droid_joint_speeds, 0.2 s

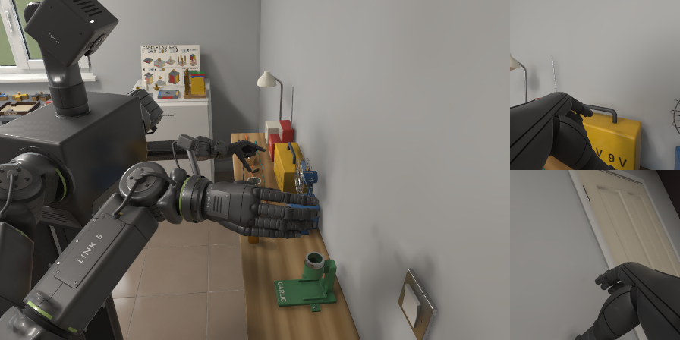R joints 65 58 -46 136 12 -74 129, 541 -181 501, 80 55 -24, 60 -71 38, 81, tips 13 -10 103, 18 89 104, 3 90 105, -11 90 102, -24 88 86. L joints -50 18 43 129 -2 -21 91, 313 511 168, 81 1 -59, -29 -86 -41, 60, tips 13 11 103, 13 -88 104, 5 -37 63, -8 -34 56, -18 -33 50. Torso joints 871. Base. Camera 597 -603 791, -22 84 -50, 97 26 1

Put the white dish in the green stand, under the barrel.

[0.00, 0.00, 0.00, 0.00, 0.00, 0.00, 0.00, 0.00, 0.000, 0.000, 0.000, 0.000, 0.000, 0.000, 0.000, 0.000, 0.000, 0.000, 0.000, 0.000, 0.000, 0.000, 0.000, -0.16, -0.26, 0.09, -0.03, 0.28, -0.20, 0.14, 0.25, 0.000, 0.000, 0.000, 0.000, 0.000, 0.000, 0.000, 0.000, 0.000, 0.000, 0.000, 0.000, 0.000, 0.000, 0.000, 0.000, 0.000, 0.000, 0.00]
